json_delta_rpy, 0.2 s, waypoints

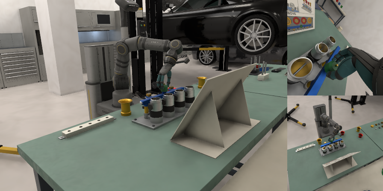R 480 -61 145, -1 -2 -100, 0 -100 2, 36, tips 11 15 105, 19 62 105, 3 64 106. Base. Camera 1188 -921 419, -68 68 -28, 71 70 -4

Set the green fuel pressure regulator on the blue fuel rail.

{"arm": {"position": {"x": -0.5, "y": -0.4, "z": 24.6}, "grip": 0.61, "thumb": {"thumb_x": 1.0, "thumb_y": -6.7, "thumb_z": 0.0}, "index": {"index_x": -1.1, "index_y": 6.9, "index_z": 0.0}, "middle": {"middle_x": -0.1, "middle_y": 6.2, "middle_z": -0.5}}, "base": {"forward": 0.1, "left": 0.0, "turn_left": 0.0}}
